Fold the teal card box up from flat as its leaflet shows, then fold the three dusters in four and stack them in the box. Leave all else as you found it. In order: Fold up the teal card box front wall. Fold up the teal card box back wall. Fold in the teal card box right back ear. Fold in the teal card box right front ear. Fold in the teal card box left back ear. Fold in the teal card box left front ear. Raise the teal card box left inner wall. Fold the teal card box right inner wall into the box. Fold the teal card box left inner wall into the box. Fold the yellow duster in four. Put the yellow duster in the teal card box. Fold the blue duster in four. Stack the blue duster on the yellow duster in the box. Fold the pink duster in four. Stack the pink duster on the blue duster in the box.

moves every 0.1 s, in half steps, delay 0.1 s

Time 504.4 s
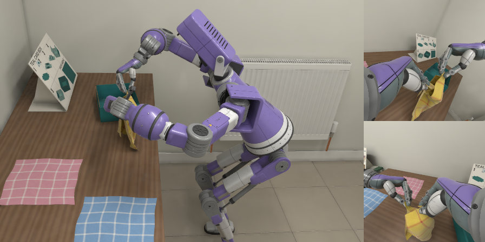C532 R456689610505587450401500490001t513534625i521549625m504550626r488547621e492667709 L455698595534557574591500459000t512458624i522453624m504451625r487453622e529687523

Rt504521493i499488495m501493497
Rt505531486i498482491m501490494
Rt506534484i497481491m501489494
Rm501488493
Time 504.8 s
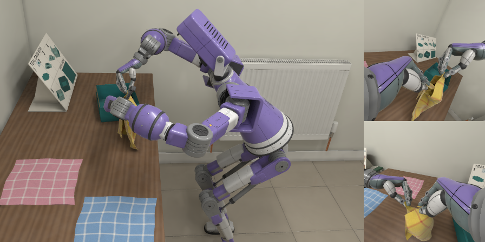C532 R456689610505587450401500490000t513534625i522547625m504551626r488547621e492667709 L455698595534557574591500459000t512458624i522453624m504451625r487453622e529687523

hold
hold
R499498502 L501498496500498500500
R499496504 L503492492499496502500
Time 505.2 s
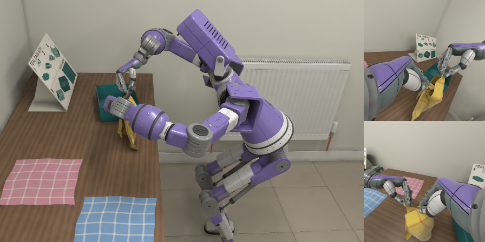C532 R456689611505587450401500490000t513535624i521547624m507551626r488547621e492667709 L455698595534557574591500459000t512458624i522453624m504451625r487453622e529687523

R500494510 L505484486497492500500
R499492514500502500500 L506476482496488502500
R500490517 L506474479496486502500
R500488517 L507474478496486502500
